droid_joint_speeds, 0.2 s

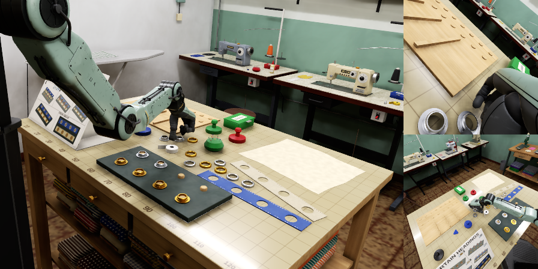R joints -81 36 62 -4 -61 7, 188 728 9, 0 0 -100, 26 97 0, 27, tips 22 25 129, 22 88 130, 8 52 89, -13 48 80. Torso joints 704. Base. Camera 540 -622 595, -18 91 -37, 97 22 7

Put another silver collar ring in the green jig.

[0.00, 0.00, -0.16, -0.01, 0.16, 0.01, 0.77, 0.000, 0.000, 0.000, 0.000, 0.000, 0.000, 0.000, 0.000, 0.000, 0.000, 0.000, 0.000, 0.000, 0.000, 0.000, 0.00]
